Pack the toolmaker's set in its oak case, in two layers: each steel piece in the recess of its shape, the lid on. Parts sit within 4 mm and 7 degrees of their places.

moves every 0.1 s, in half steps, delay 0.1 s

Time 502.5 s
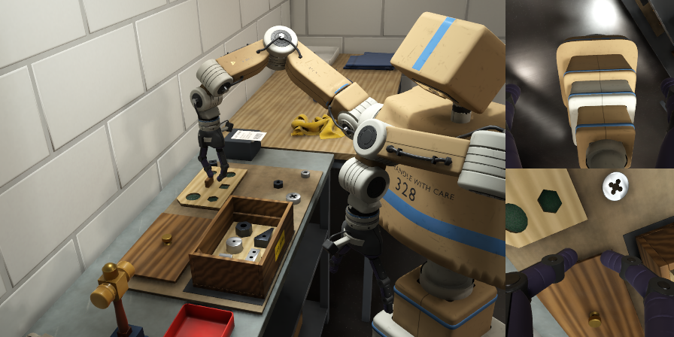C527 R462670584501600499578499437023t500480646i500519647e515586596 L543668449500600500444500583126t500575646i500426647e585588416

R473504612504466502500
R473508614504464502500
R475516610504466502500
R477526602502468502500
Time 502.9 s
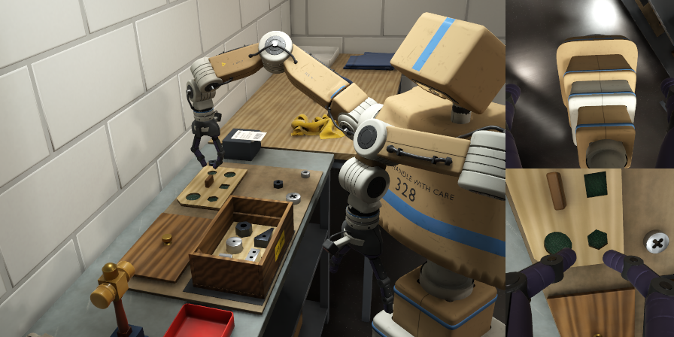C527 R456673607501600499591499458024t500479646i500520647e511589595 L543668449500600500444500583126t500575646i500426647e585588416

R485534573502476502500
R493534541502486502500
R499520518
hold
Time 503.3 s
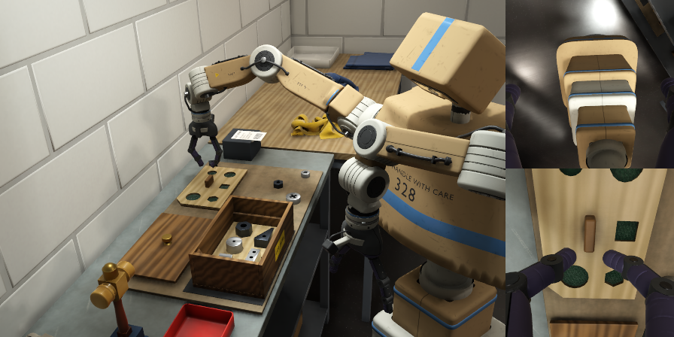C527 R453680618501600499595499469024t500479646i500520647e507596595 L543668449500600500444500583126t500575646i500426647e585588415

hold
hold
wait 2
R506498498
hold
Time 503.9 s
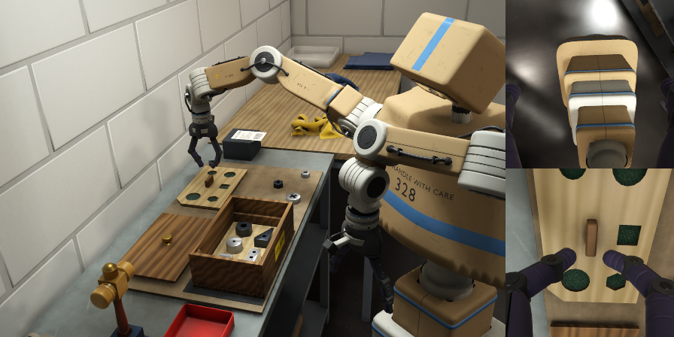C527 R453680618500600500595500469024t500479646i500520647e507596595 L543668449500600500444500583126t500575646i500426647e585588416

hold
hold
R504512498
R504528498
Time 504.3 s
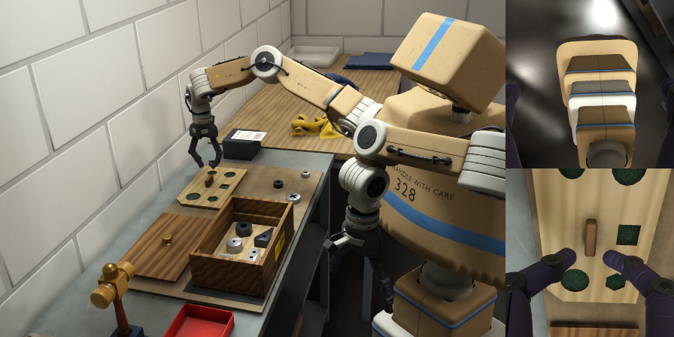C527 R453681617500600500595500469024t500479646i500520647e507597596 L543668449500600500444500583126t500575646i500426647e585588416

R504544498
R504550498
R504544500
R504528500t500505500i500495500
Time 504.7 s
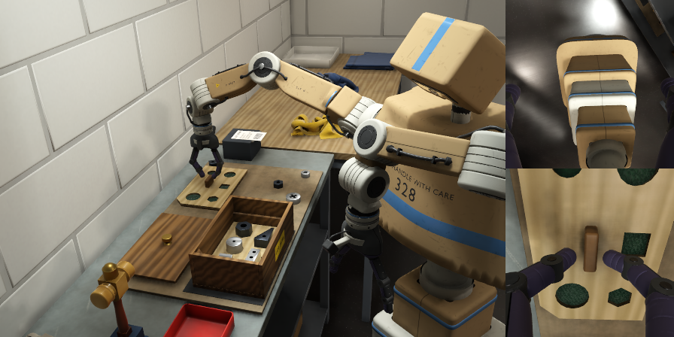C527 R453690617501600500595499469024t500479646i500520647e506601597 L543668449500600500444500583126t500575646i500426647e585588416

R506514500
Rt500505500i500495500
R504498498t500505500i500494500
Rt500505500i500495500
